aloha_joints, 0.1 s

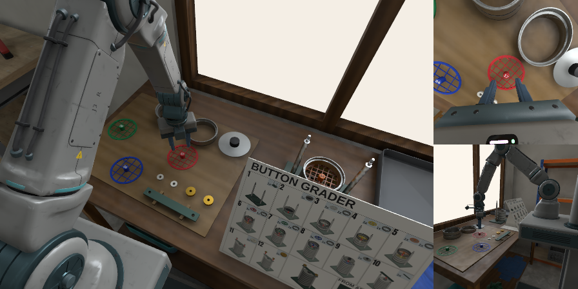R joints 1 46 5 112 -10 21 -26, 524 28 79, 1 0 -100, 61 -79 0, 41. Torso joints 588. Base. Camera 59 -264 753, 59 21 -78, 35 -94 2
[0.011, 0.808, 0.087, 1.962, -0.172, 0.373, -0.445, 0.38, 0.588, 0.000, 0.000, 0.000]

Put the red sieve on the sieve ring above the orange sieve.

[0.004, 0.881, 0.074, 1.940, -0.179, 0.322, -0.440, 0.38, 0.588, 0.000, 0.000, 0.000]
